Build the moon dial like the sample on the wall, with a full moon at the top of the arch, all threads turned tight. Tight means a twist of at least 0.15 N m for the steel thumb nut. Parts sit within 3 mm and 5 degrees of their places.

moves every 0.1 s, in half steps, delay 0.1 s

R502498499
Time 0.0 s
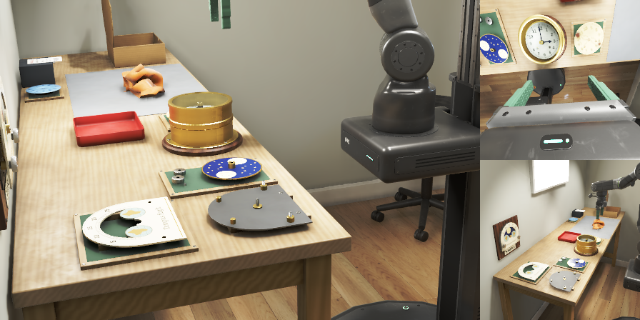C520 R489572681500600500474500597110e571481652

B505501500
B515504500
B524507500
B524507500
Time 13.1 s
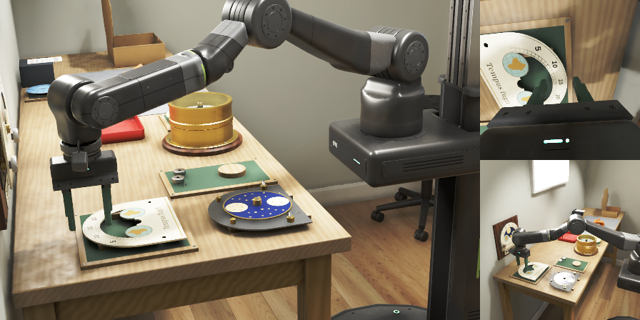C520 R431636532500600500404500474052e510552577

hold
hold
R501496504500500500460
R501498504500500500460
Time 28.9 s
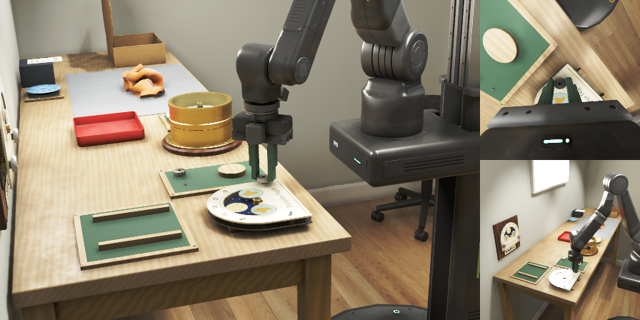C520 R510632575500600500591500459024e551494599

hold
hold
R501498502500492500500
R501498502500454500500
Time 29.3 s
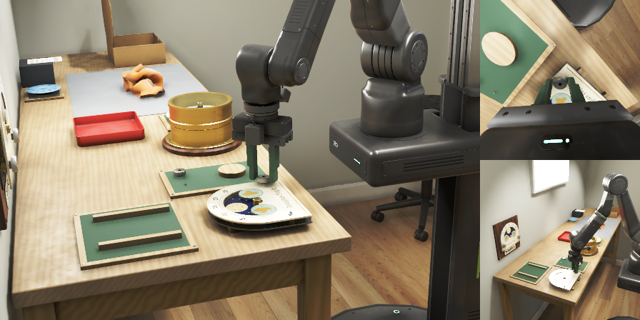C520 R510633575500600500589500454033e551494599

R501500502500412500500
R503500501500392500500
R503498501500388500500
R501498502500388500500
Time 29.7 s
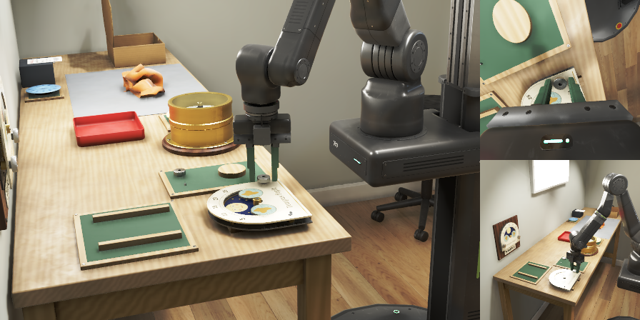C520 R510633575500600500600500496033e551495598

R501498502500388500500
R501500502500386500500
R501500502500386500500
R501500502500388500500
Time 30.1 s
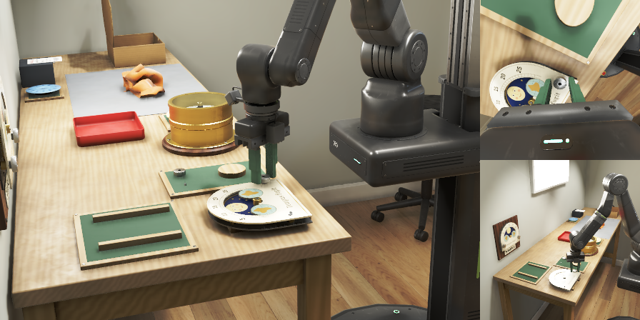C520 R510633575500600500571500571033e551494599

R501498502500388500500
R501498502500388500500
R501498502500386500500
R501498502500386500500
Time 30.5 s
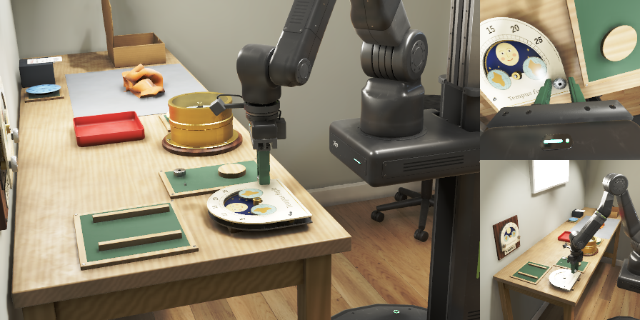C520 R510633575500600500484500599033e551494599

R501498502500388500500
R501500502500388500500
R501500502500388500500
R503500501500388500500
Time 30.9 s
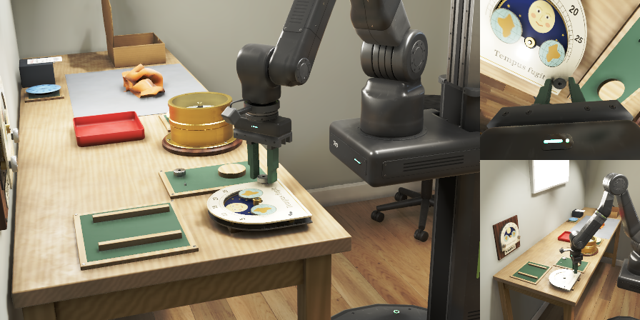C520 R510633575500600500422500563033e551494599

R503498501500388500500
R501498502500386500500
R501498502500386500500
R501500502500388500500
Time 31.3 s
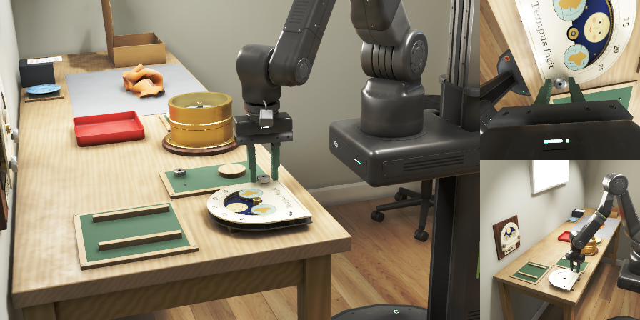C520 R510633575500600500403500475033e551494599

R501500502500388500500
R501498502500388500500
R501498502500386500500
R501498502500386500500
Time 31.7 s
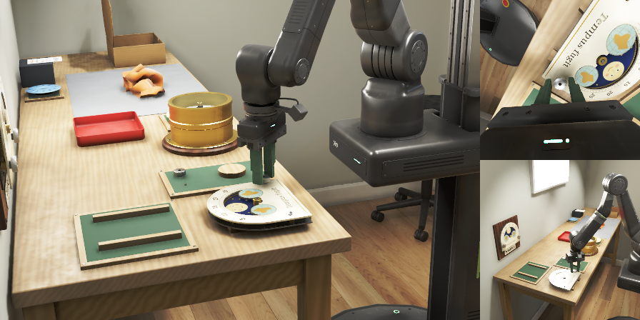C520 R510633575500600500445500417033e551495599

R501498502500388500500
R501498502498388501500
R501500502498394501500
R501500502500434500500
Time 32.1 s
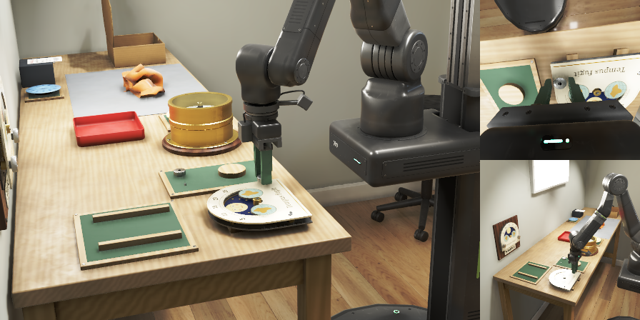C520 R510633575500600500525500403033e551494599

R503498501500476500500
R503498501
R501498502500500500467
hold
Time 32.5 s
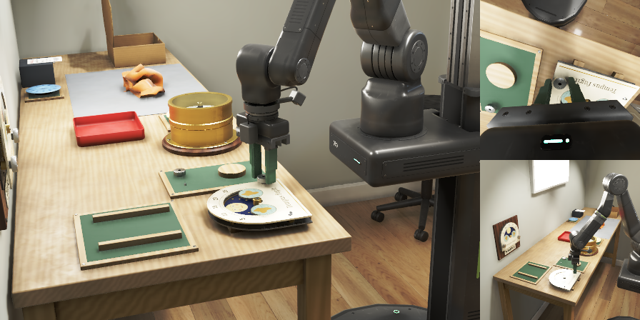C520 R510633575500600500561500421033e551494599

R501500502
hold
hold
hold
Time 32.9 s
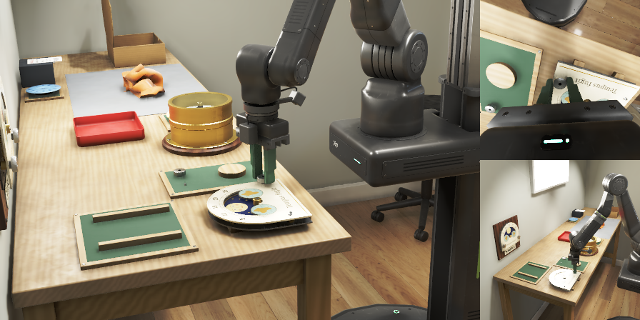C520 R510633575500600500561500420025e551495598

hold
hold
R501498502500546500500
R501498502500592500500
R501498502500612500500
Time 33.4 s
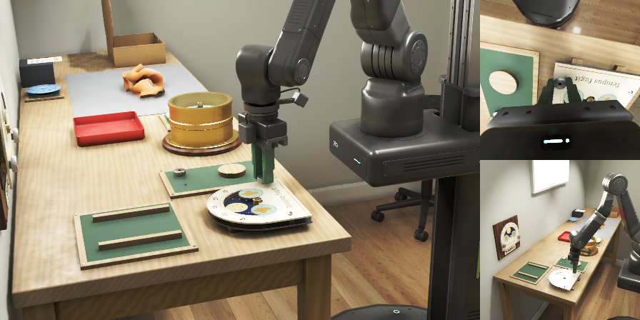C520 R510633575500600500541500409024e551495598

R501498502500612500500
R501498502500612500500
R501498502500614500500
R501498502500614500500
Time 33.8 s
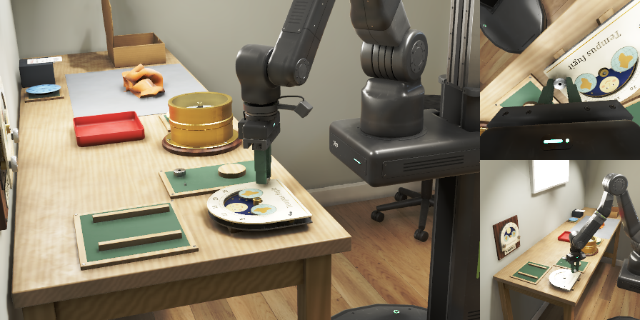C520 R510633575501600500461500408024e551495599

R501498502500612500500
R501498502501612502500
R501498502500614500500
R501498502500614500500
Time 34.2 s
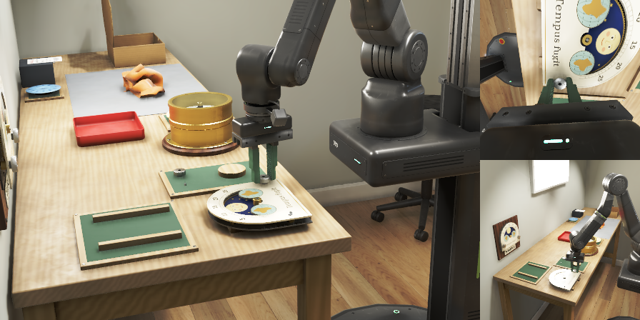C520 R510633575500600500405500468024e551495598

R501498502500612500500
R501498502500612500500
R501498502500614500500
R501498502500614500500
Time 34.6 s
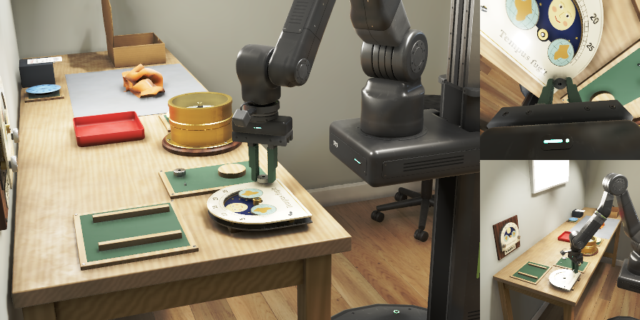C520 R510633575500600500412500548024e551495598

R501498502500612500500
R501498502500612500500
R501498502500614500500
R501498502500614500500
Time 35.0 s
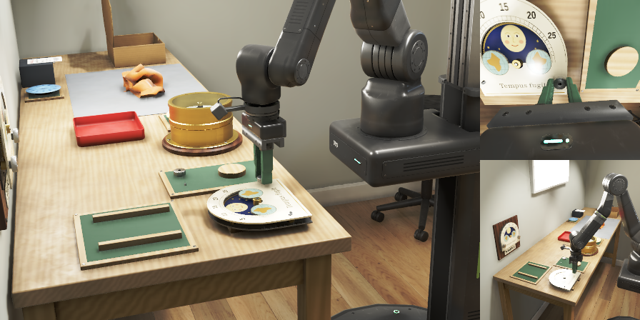C520 R510633575500600500477500597024e551495598

R501498502500612500500
R501498502500612500500
R501500502500614500500
R501500502500614500500
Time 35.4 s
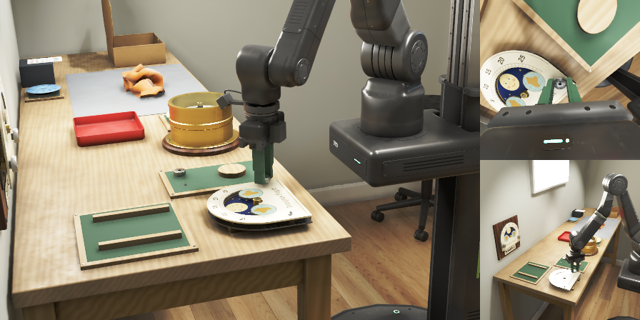C520 R510633575500600500548500588024e551495598

R501500502500612500500
R501500502500612500500
R501500502500612500500
R501500502500614500500
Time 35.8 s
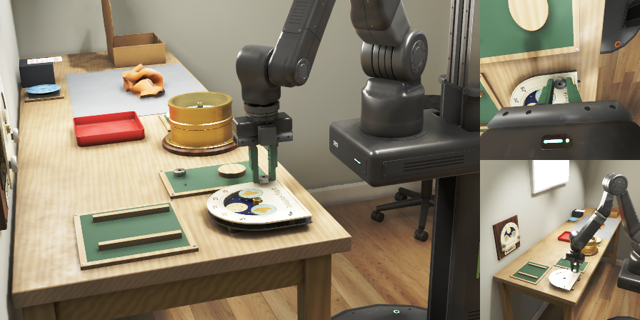C520 R510633575500600500597500523024e551495598

R501500502500606500510
R501500502500566500509
R501500502500524500500
hold
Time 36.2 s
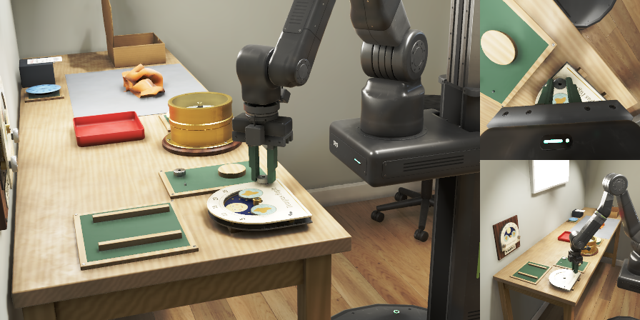C520 R510633575500600500590500456024e551495598

hold
R501498502500500500500
R501498502500492500500
R501498502500454500500
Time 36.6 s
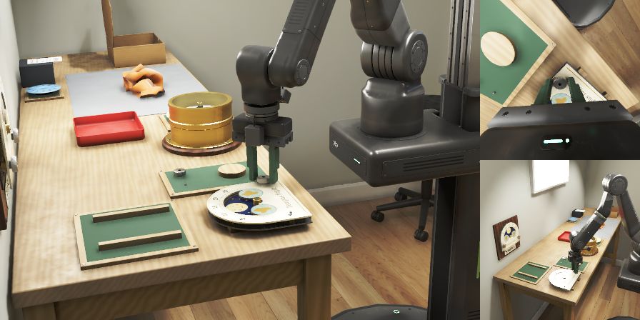C520 R510633575500600500589500454033e551495598

R501498502500412500500
R501498502500392500500
R503498501500388500500
R503500501500388500500
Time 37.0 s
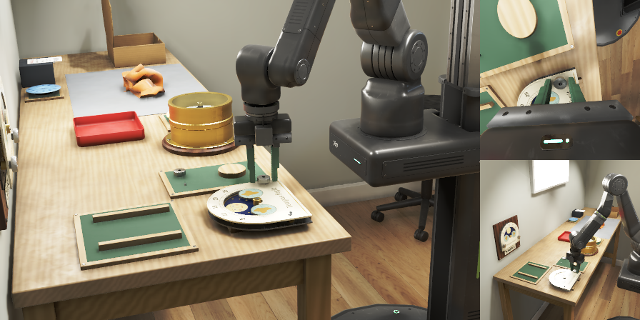C520 R510633575500600500599500516033e551495598

R501500502500386500500
R501498504500386500500
R501498502500388500500
R501498502500388500500
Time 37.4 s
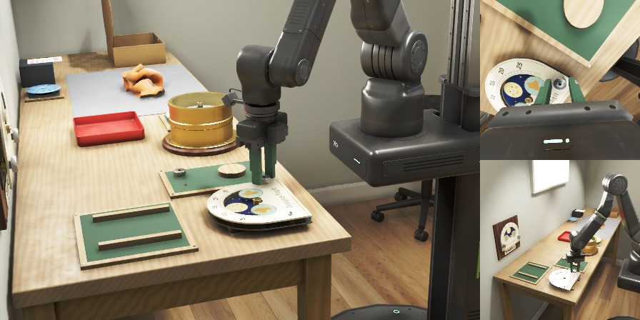C520 R510633575500600500563500578033e551495598

R501500502500388500500
R501500502500388500500
R501498502500386500500
R501498502500386500500
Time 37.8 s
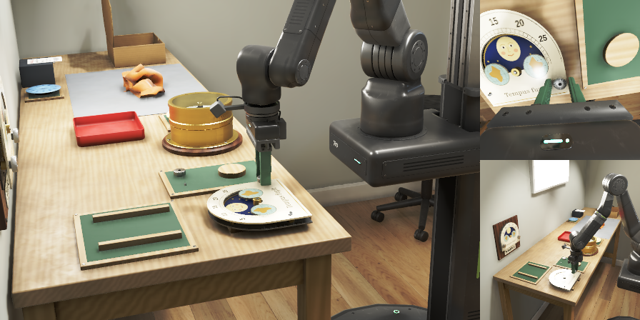C520 R510633575500600500485500599033e551495598

R501498502500388500500
R501500502500388500500
R501500502500388500500
R501498502500388500500
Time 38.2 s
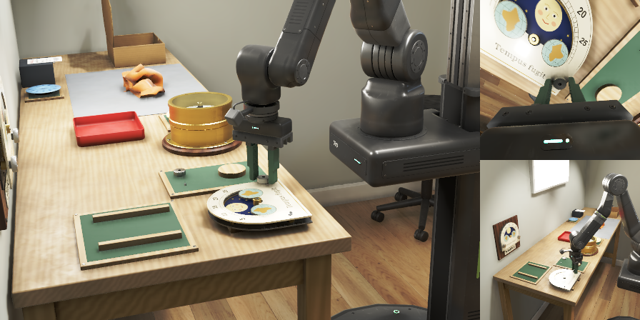C520 R510633575500600500416500555033e551495598

R503498501500386500500
R503498501500386500500
R501500502500388500500
R501498502500388500500
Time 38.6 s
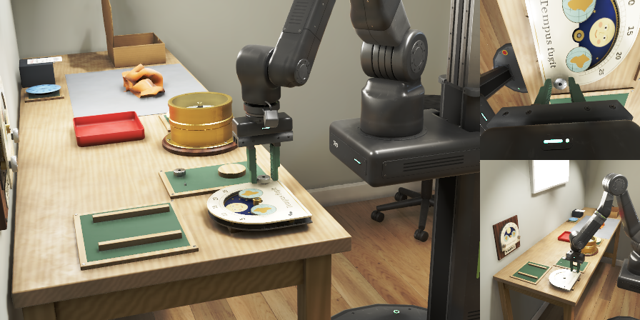C520 R510633575500600500406500465033e551495598

R501498502500388500500
R501498502500386500500
R501500502500386500500
R501500502498388501500
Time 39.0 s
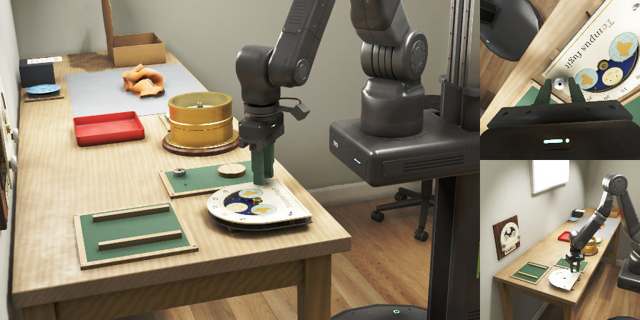C520 R510633575500600500463501407033e551495598

R501498502498388501500
R501498504500388500500
R501498502500394500500
R501498502500434500500
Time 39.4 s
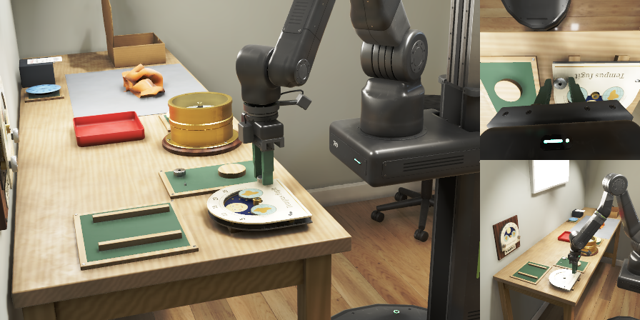C520 R510633575500600500534500406033e551495598

R501498502500476500500
hold
R503500501500500500467
hold
hold
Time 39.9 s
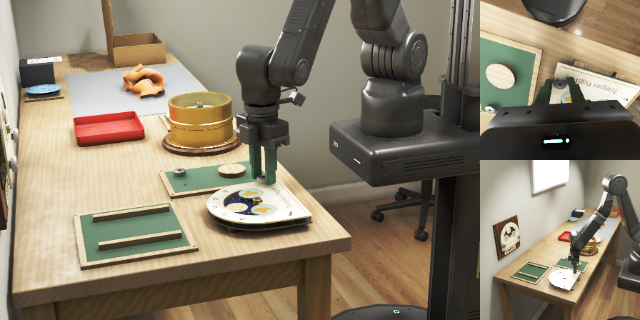C520 R510633575500600500560500420033e551495598

hold
hold
R501498502
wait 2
R501498502498546501500
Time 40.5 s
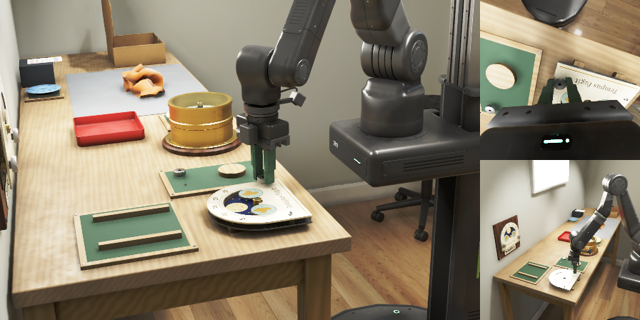C520 R510633575500600501560500420025e551495598

R501498502498592501500
R501498502500612500500
R501498502500612500500
R501498502500612500500
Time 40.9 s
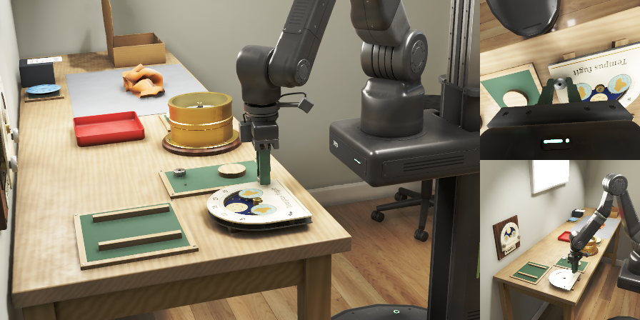C520 R510633575500600500501500400025e551495598

R501498502500612500500
R501498502500614500500
R501498502500614500500
R501498502500612500500
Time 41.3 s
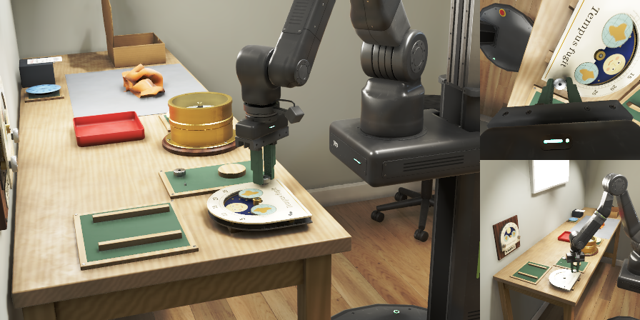C520 R510633575500600500434500425025e551495598

R501498502500612500500
R501498502500612500500
R501498502500614500500
R501498502500614500500
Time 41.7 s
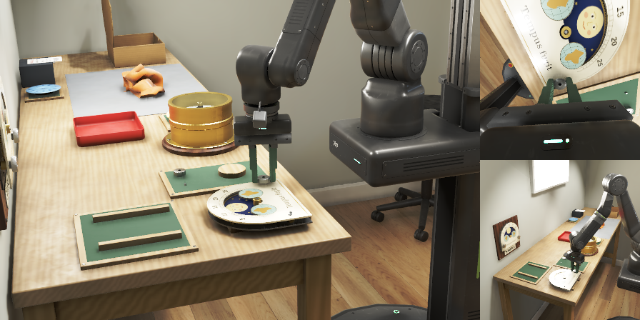C520 R510633575500600500400500498025e551495598

R501498502500612500500
R501500502500612500500
R501500502500612500500
R501500502500614500500
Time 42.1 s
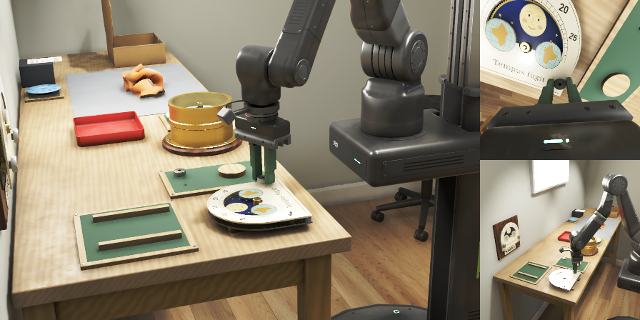C520 R510633575500600500432500573025e551495598

R501500502500614500500
R501500502500612500500
R501500502500612500500
R501500502500612500500
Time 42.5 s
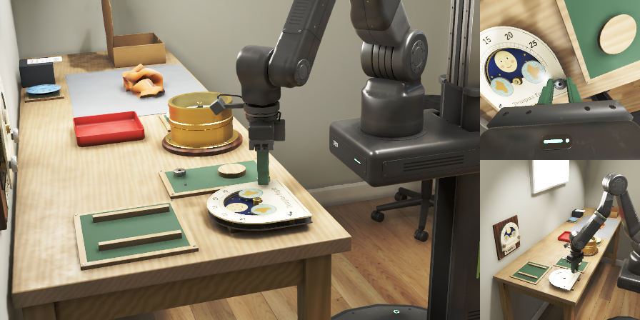C520 R510633575500600500508500600025e551495598

R501500502500612500500
R501500502500614500500
R501500502500614500500
R501500502500612500500
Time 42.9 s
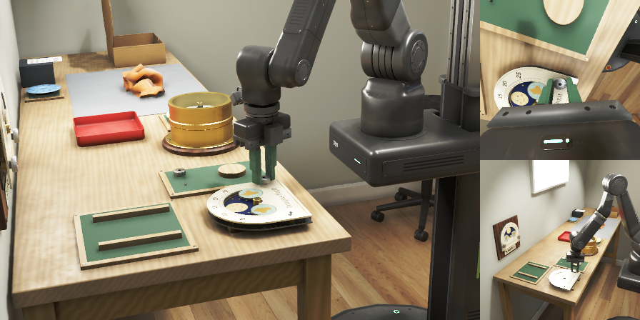C520 R510633575500600500579500561025e551495598

R501500502500612500500
R501500502500614500500
R501500502500606500510
R501500502500566500508
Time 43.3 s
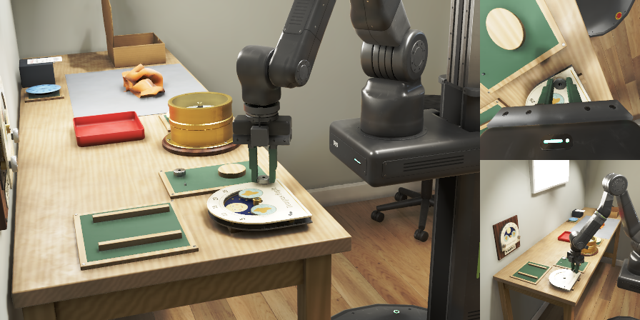C520 R510633575500600500596500473025e551495598

R501500502500524500500
hold
R501498502500492500500
R501498502500456500500
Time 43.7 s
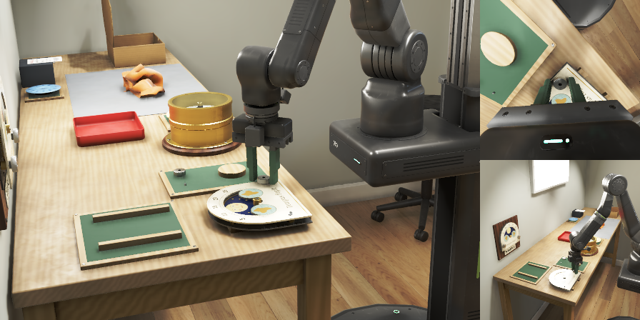C520 R510634575500600500589500455033e551495598

R501498502500418500500
R503498501500398500500
R503498501500396500500
R501498502500396500500
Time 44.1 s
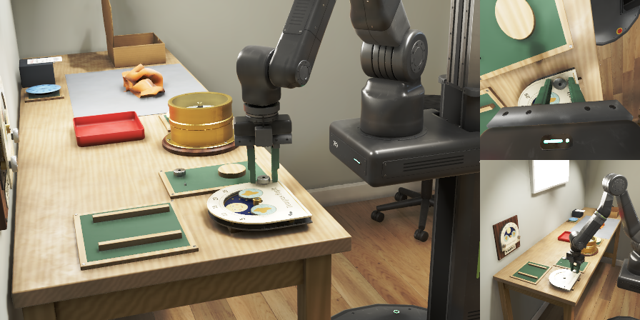C520 R510634575500600500599500513033e551495598

R501500502500394500500
R501500502500394500500
R501498502499394498500
R501498502499394498500
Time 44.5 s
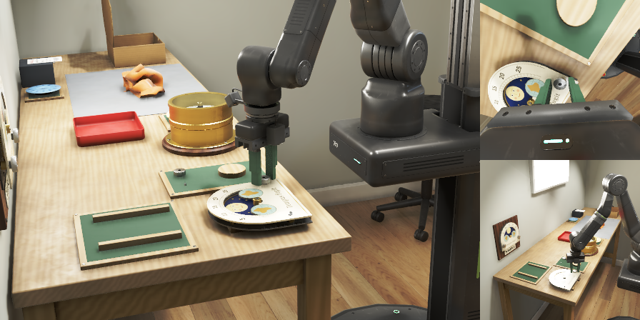C520 R510634575500600500569500572033e551495598

R501498502500402500500
R501500502500438500500
hold
hold
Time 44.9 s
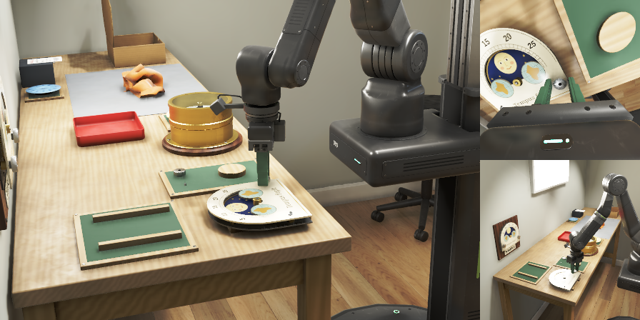C520 R510634575500600500511500599033e551495598

R501498502500500500467
hold
hold
hold
hold
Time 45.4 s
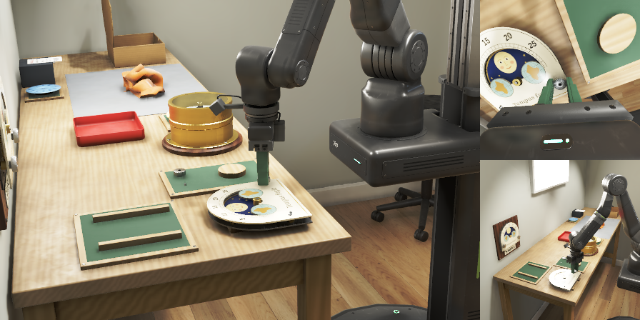C520 R510634575501600500509500600025e551495598

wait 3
R501498502498546501500
R501498502500594500500
R503498501500612500500
R503498501501612502500
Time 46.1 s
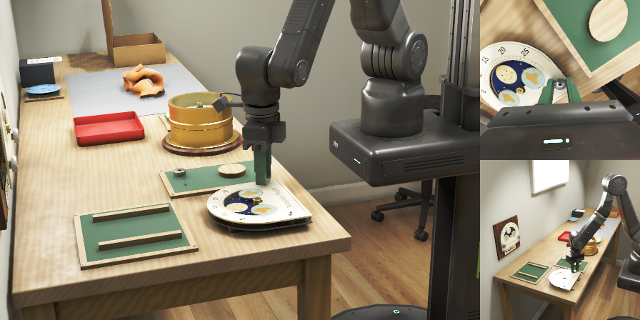C520 R510634575501600500532500595024e551495598

R501498502501612502500
R501498502500608500500
R501498502498586501500
R501498502498560501500
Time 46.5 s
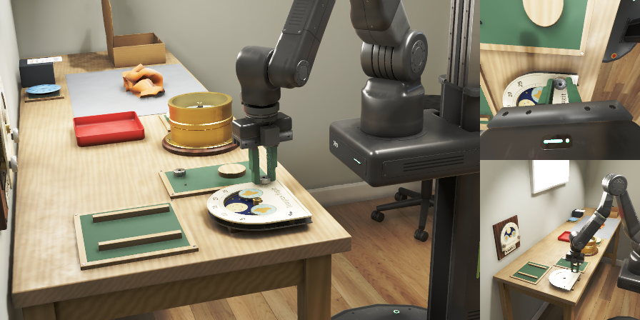C520 R510634575500600500595499532024e551495598

R501498502500548500500
R501498502500548500500
R501498502500548500500
R501498502500548500500
